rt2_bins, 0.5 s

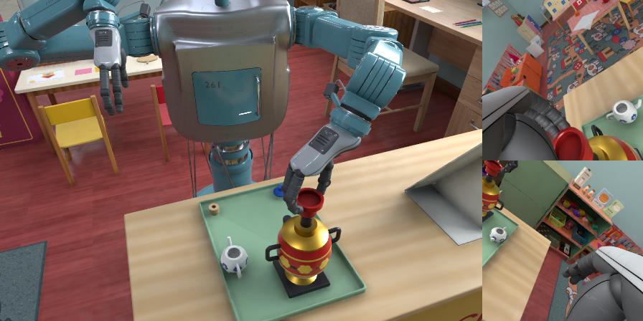R 406 -242 310, 0 0 -100, 100 0 0, 96, tips 15 -12 123, 21 106 124, 4 106 125. L 691 111 231, 0 0 -100, -50 87 0, 45, tips 16 -15 124, 21 -75 125, 4 -76 125. Base. Camera 1152 -32 682, -79 5 -61, 9 100 -3

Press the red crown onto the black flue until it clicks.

0 128 128 128 128 128 128 0 128 128 128 128 128 128 128 128 128 129 127 124 128 128 128 175 128 128 128 128 128 128 128 128 128 128 128 128
